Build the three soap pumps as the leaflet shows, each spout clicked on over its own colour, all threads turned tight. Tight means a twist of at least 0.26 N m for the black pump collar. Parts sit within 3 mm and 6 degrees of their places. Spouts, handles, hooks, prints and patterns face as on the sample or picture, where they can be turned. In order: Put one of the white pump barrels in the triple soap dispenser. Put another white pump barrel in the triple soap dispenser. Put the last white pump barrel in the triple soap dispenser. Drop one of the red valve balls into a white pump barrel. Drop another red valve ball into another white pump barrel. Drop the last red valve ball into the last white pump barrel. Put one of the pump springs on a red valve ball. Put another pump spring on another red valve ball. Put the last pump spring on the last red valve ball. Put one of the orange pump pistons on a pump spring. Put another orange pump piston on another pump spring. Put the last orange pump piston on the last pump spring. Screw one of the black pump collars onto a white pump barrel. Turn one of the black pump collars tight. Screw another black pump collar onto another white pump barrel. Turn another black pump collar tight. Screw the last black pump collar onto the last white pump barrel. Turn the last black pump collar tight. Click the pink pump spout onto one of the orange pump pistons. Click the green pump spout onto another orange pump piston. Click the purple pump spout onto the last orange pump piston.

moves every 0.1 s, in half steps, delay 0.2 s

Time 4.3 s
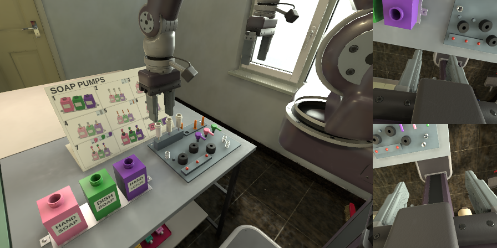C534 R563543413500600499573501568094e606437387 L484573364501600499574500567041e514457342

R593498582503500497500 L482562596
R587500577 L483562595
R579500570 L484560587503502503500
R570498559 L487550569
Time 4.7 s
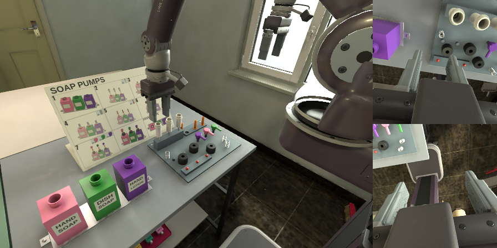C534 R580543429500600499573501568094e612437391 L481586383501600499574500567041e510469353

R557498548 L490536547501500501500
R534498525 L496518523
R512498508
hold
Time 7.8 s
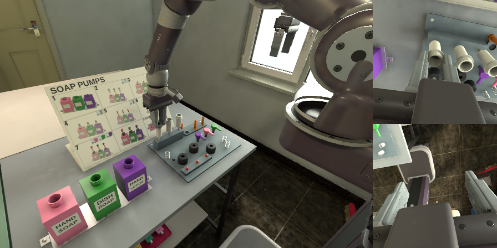C534 R594543442501600500573500568094e616437396 L478602396500600500574500567023e507489364

L496424489
L482422466
L465424440
L451436419
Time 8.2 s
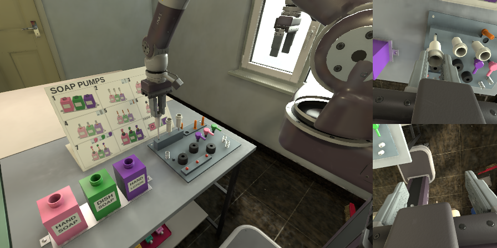C534 R594543442501600500573500568094e616437396 L477586394500600500574500567023e509474358

L443452404
L440464396
L438472395
L438476395
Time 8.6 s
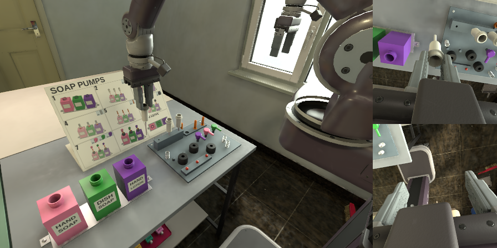C534 R594543442501600500573500568094e616437396 L466573376500600501574499567023e505466345

L437482393
L437486393
L438490392
L437494391
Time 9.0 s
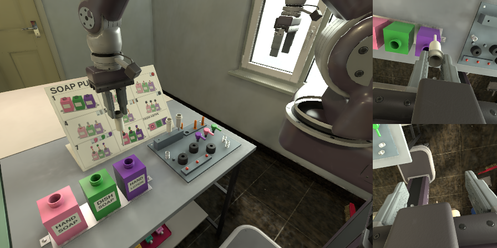C534 R594543442501600500573500568094e616437396 L451569354500600501574499567023e499465332

L437498391
L438502392
L443504399
L454510419
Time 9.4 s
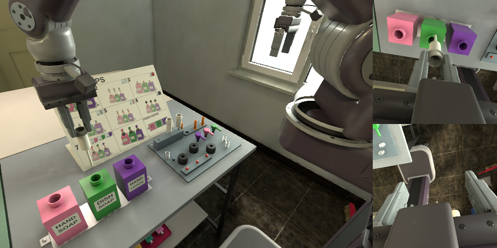C534 R594543441501600500573500568094e616437396 L439568333500600501574499567023e493468322

L468514445
L485508471
hold
hold
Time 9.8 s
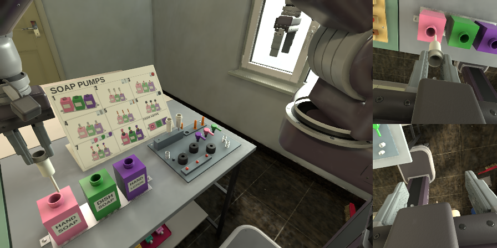C534 R594543441501600500573500568094e616437397 L428570315500600501574499567023e487476312

L503498500499500501500
hold
L501500501
L499510501
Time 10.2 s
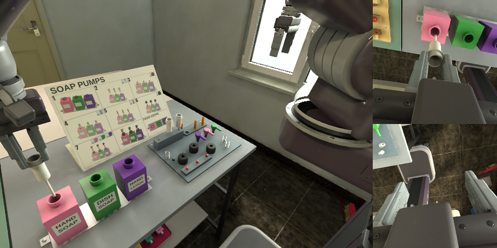C534 R594543441501600500573500568094e616437397 L428570315500600500574500567023e487476312

L497524503
L497546503
L499564501
L503564500
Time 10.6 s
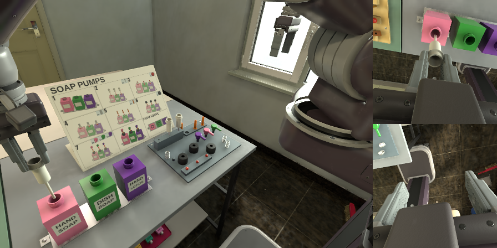C534 R594543441501600500573500568094e616437397 L427575315500600500574500567023e485481313

L503552500
L503538500
L503530500
L503538500
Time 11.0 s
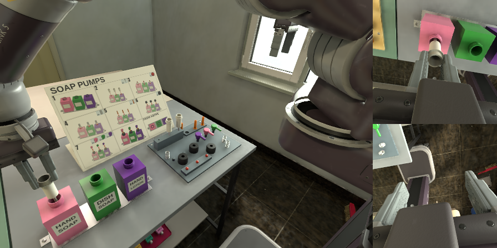C534 R594543441501600500573500568094e616437396 L426588316500600500574500567023e482489313

L503550500
L503542500
L503526500
L503510500
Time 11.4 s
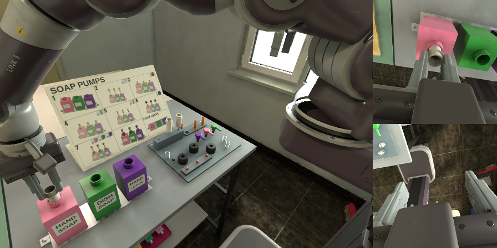C534 R594543441501600500573500568094e616437396 L427598315500600500574500567023e480497313

hold
hold
hold
L503498500500500500512
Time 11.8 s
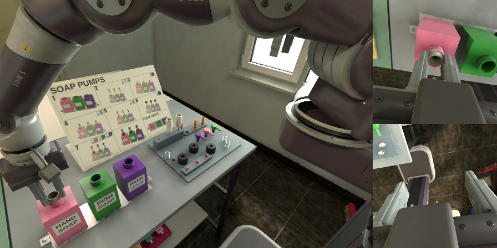C534 R594543441501600500573500568094e616437396 L427600315499600500574500567023e480498313

hold
hold
hold
hold
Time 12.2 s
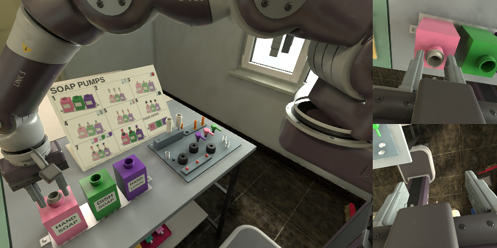C534 R594543441501600500573500568094e616437396 L427600315500600500574500567035e480498313

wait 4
L503496503
hold
L503498500
hold
L504494501
L509480508
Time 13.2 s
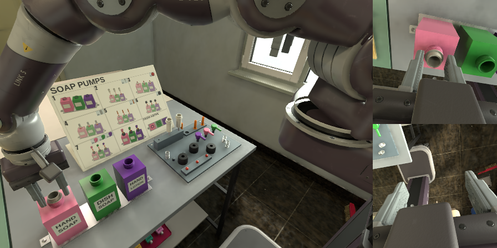C534 R594543441501600500573500568094e616437396 L427600316500600500574500567035e480498313

L518466522500500500506
L536466553
L557476583
L568484601
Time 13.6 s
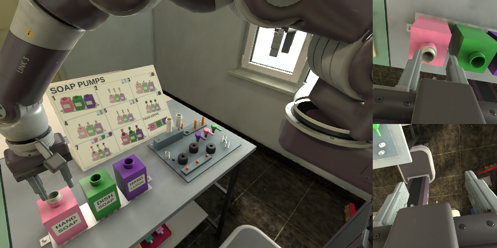C534 R594543441501600500573499568094e616437396 L431595322499600500574500567041e482490317

L572490606
L573494607
L573496607
L574498606
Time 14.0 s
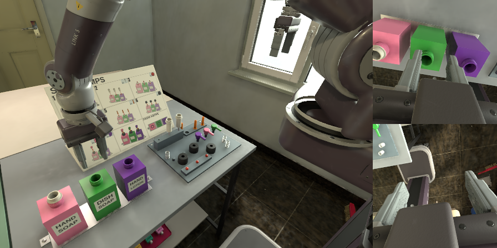C534 R594543442501600500573500568094e616437397 L446593344499600499574501567041e489482331

L574498606
L575500609
L573502610
L572502609
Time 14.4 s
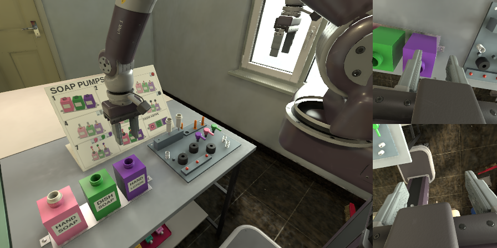C534 R594543441501600500573499568094e616437396 L462593368499600499574501567041e498479346

L573502607
L573504607
L570506602
L556508584
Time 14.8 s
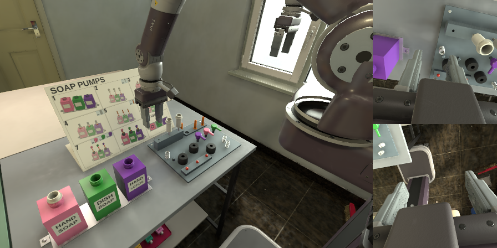C534 R594543442501600500573500568094e616437396 L476594388499600499574501567041e505480357

L542510561
L523506531
hold
L501498499
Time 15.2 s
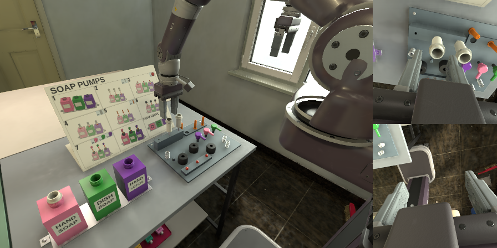C534 R594543442501600500573500568094e616437396 L487596405499600499574501567041e514485368

hold
hold
hold
L499500499
L498500496
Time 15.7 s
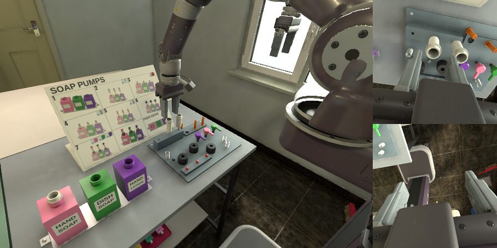C534 R594543442501600500573500568094e616437396 L488596405500600500574500567041e514485368

hold
L500498497
hold
hold
L501514499
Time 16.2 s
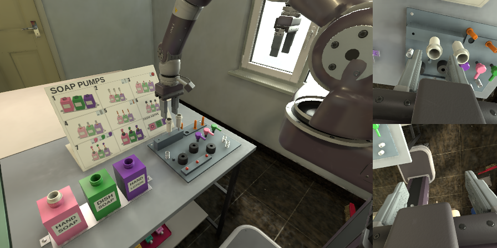C534 R594543442501600500573500568094e616437396 L487596405500600500574500567041e514485368

L501528499
L500528497
L501520496
L501510499
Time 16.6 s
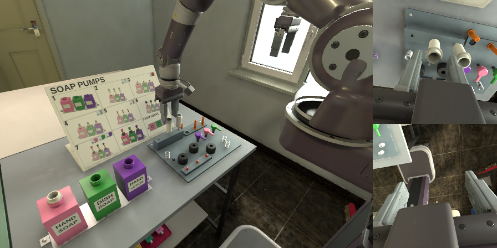C534 R594543442501600500573500568094e616437396 L487600405500600499574500567041e513488369

L501502499
hold
hold
L501498499500500500480
hold
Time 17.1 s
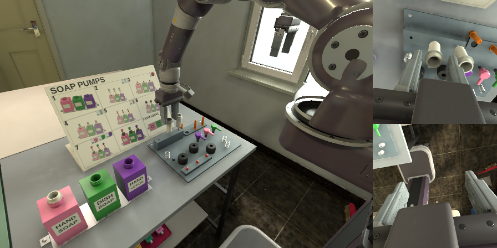C534 R594543442501600500573500568094e616437396 L487602405500600500574500567041e513490369

hold
hold
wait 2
L500470497
L500442497
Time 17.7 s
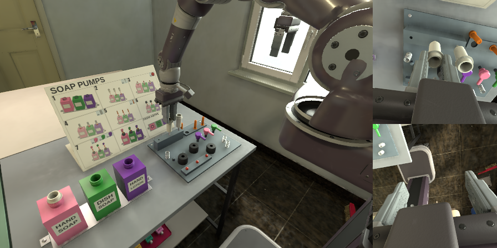C534 R594543442501600500573500568094e616437396 L487602405500600499574501567023e513490370

L500426494
L496422486
L481422462
L462426434
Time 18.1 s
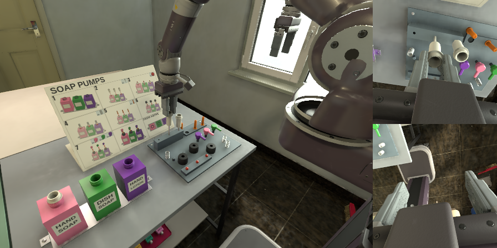C534 R594543442501600500573500568094e616437396 L487590404500600500574500567023e515479366

L451438411
L444452397
L441464392
L439472390
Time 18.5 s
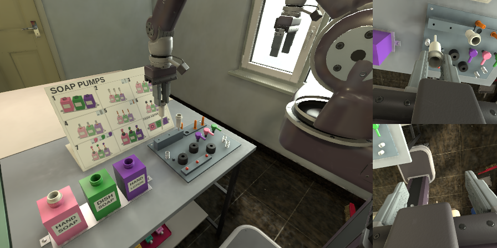C534 R594543442501600500573500568094e616437396 L478575389500600500574500567023e512466353

L438480389
L436484388
L439488388
L439492388
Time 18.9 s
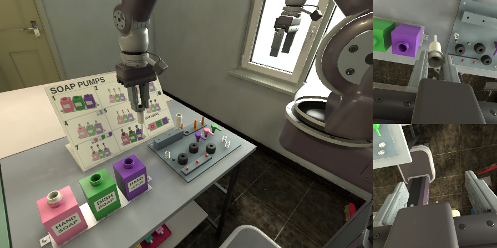C534 R594543442501600500573500568094e616437397 L464570366500600501574500567023e505462338

L438496389
L442502393
L454508414
L469512441
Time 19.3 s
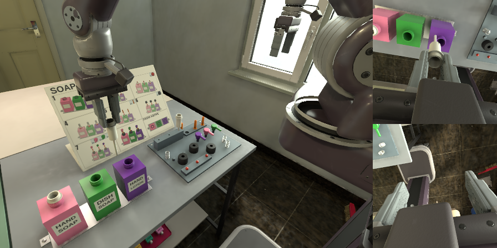C534 R594543441501600500573500568094e616437397 L450569342500600501574499567023e498464325

L484508470
hold
hold
hold
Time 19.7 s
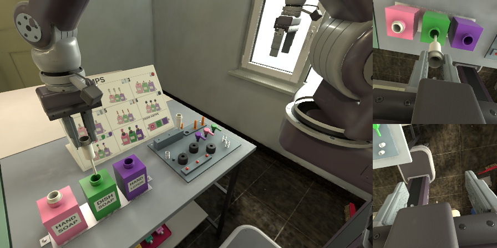C534 R594543441501600500573500568094e616437397 L444571331500600500574500567023e495467321

hold
hold
L504498498
hold
hold
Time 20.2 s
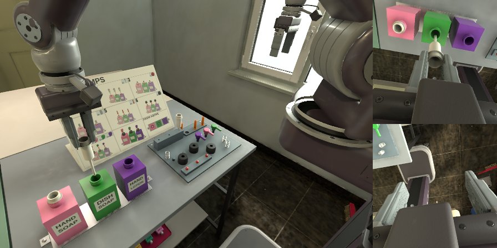C534 R594543441501600500573500568094e616437396 L444571331500600500574500567023e495467321

hold
L501512501
L501532501
L500552500
L500564500
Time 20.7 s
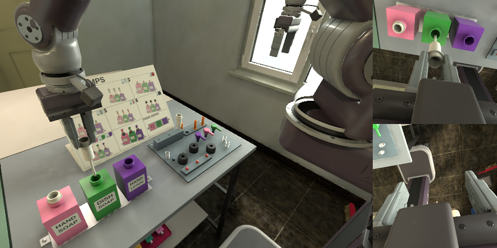C534 R594543441501600500573500568094e616437396 L444573331500600500574500567023e494469322

L503560500
L503546500
L503534500
L504532498
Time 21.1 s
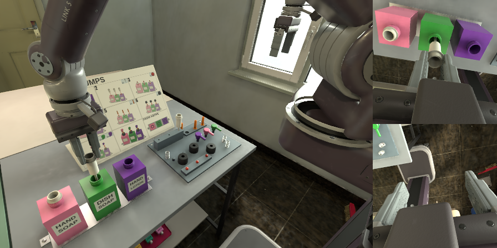C534 R594543441501600500573500568094e616437396 L444585331500600500574500567023e490476322

L503540500
L501548499
L503540500500502500500
L503526500
